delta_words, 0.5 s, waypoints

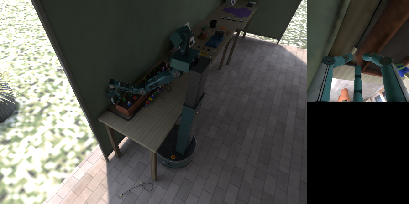R -375 1251 1174, 20 97 -12, 82 -23 -52, 30, tips 0 -23 152, 20 12 152, -20 11 152. Base. Camera 2154, -1 73 68, 100 1 0

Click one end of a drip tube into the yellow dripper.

R right 1 down 51 tipnear 1 tipright 1 open 1t500500500i500500500m500500500 B500500500
